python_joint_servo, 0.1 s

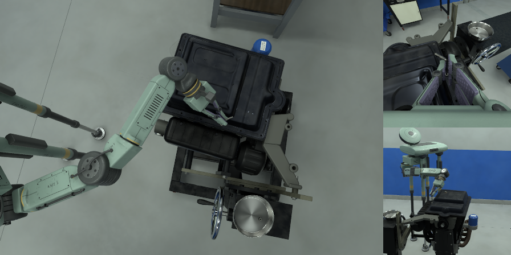R joints -68 106 -99 47 -126 99 90, 387 735 1029, 77 25 -59, 32 -95 1, 4. Torso joints 616. Camera 476 552 1885, -14 9 -99, 56 83 0
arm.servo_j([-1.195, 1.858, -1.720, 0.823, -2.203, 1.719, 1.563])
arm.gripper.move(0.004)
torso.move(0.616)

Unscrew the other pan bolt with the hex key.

arm.servo_j([-1.197, 1.854, -1.722, 0.818, -2.202, 1.717, 1.561])
arm.gripper.move(0.000)
